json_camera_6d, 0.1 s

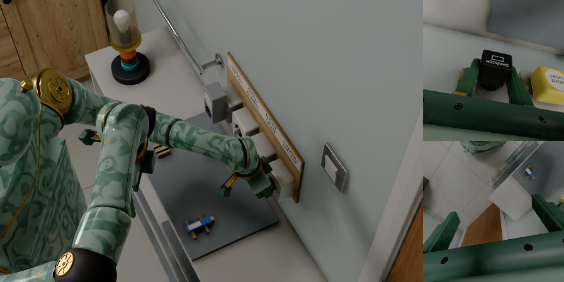R -152 91 1398, 2 57 82, 13 -81 57, 110. L 132 117 1789, 32 42 85, -44 -73 52, 39. Base. Camera 2507, -2 -58 -82
{"right": {"position": [-0.152, 0.091, 1.398], "rotation": [-0.991, -0.093, 0.093, 0.129, -0.813, 0.568], "gripper": 0.110}, "left": {"position": [0.132, 0.117, 1.789], "rotation": [-0.841, 0.539, 0.050, -0.438, -0.731, 0.524], "gripper": 0.039}, "base": [0.000, 0.000, 0.000]}

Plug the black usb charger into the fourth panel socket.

{"right": {"position": [-0.154, 0.091, 1.397], "rotation": [-0.991, -0.092, 0.094, 0.129, -0.813, 0.567], "gripper": 0.110}, "left": {"position": [0.146, 0.110, 1.794], "rotation": [-0.836, 0.546, 0.059, -0.439, -0.729, 0.525], "gripper": 0.029}, "base": [0.000, 0.000, 0.000]}
